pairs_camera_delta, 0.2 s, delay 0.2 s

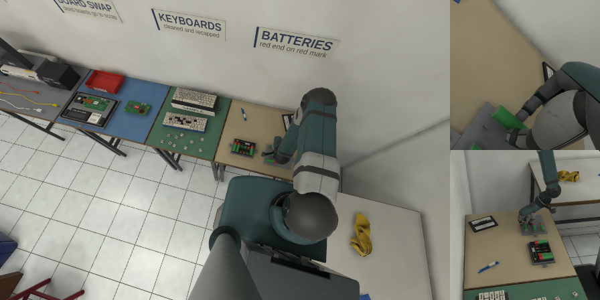R 305 -23 1092, 7 26 96, 24 -94 23, 4, tips 15 32 124, 16 58 125, 6 44 71. Camera 1040, 0 -37 -93

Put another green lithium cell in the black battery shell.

position x=-21 y=-9 z=-25 rotation rx=-6.6 ry=+0.0 rz=-10.1 grip=-4 thumb thumb_x=+1 thumb_y=+12 thumb_z=-4 index index_x=+2 index_y=-12 index_z=-4 middle middle_x=+0 middle_y=+0 middle_z=-4
